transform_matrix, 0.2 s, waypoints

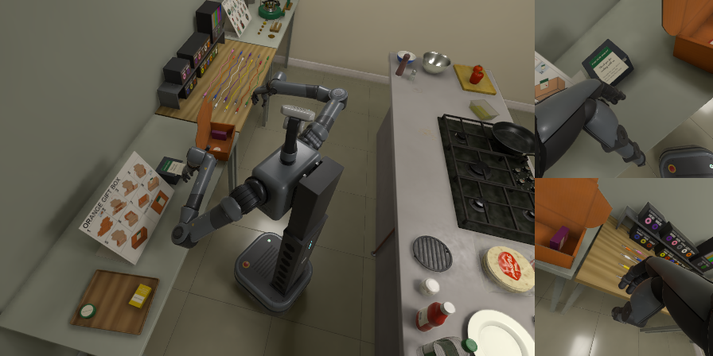R 568 -430 1038, 0 0 -100, 98 22 0, 36, tips 17 21 123, 26 73 124, 6 73 125, -15 74 121. L 453 161 958, -28 -20 -94, -90 -29 33, 96, tips 17 13 122, 29 -103 125, 6 -107 125, -18 -107 121. Base. Camera -364 704 2161, 36 -51 -78, -76 -65 7
right matrix: -0.215 0.977 0.000 0.568 0.977 0.215 0.001 -0.430 0.001 0.001 -1.000 1.038; gripper: 0.036; thumb: 0.017 0.021 0.123; index: 0.026 0.073 0.124; middle: 0.006 0.073 0.125; ring: -0.015 0.074 0.121
left matrix: 0.337 -0.899 -0.281 0.453 -0.936 -0.288 -0.200 0.161 0.099 0.331 -0.939 0.958; gripper: 0.096; thumb: 0.017 0.013 0.122; index: 0.029 -0.103 0.125; middle: 0.006 -0.107 0.125; ring: -0.018 -0.107 0.121
base: 0.000 0.000 0.000

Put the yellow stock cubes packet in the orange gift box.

right matrix: -0.215 0.977 0.000 0.568 0.977 0.215 0.001 -0.431 0.001 0.000 -1.000 1.037; index: 0.025 0.073 0.124; middle: 0.006 0.073 0.124
left matrix: 0.405 -0.861 -0.309 0.459 -0.913 -0.362 -0.189 0.222 0.051 0.358 -0.932 0.959; index: 0.029 -0.106 0.123; ring: -0.018 -0.106 0.121
